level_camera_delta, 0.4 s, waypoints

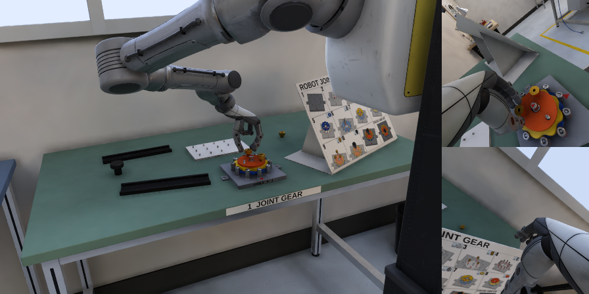R 501 161 1270, 0 100 0, -35 0 94, 104, tips 9 -10 133, 25 112 135, 7 113 135, -11 113 131. L 62 436 1080, -2 100 -1, -93 -2 -36, 25, tips 15 -30 134, 26 -71 135, 7 -71 135, -11 -44 71. Base. Camera 514, -2 37 93, 100 5 0

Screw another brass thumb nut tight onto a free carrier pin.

R500500500500500500500t500500500i500500500r500500500 L503500498502400499500t500500500i500500499m500500500r500500500 B500500500
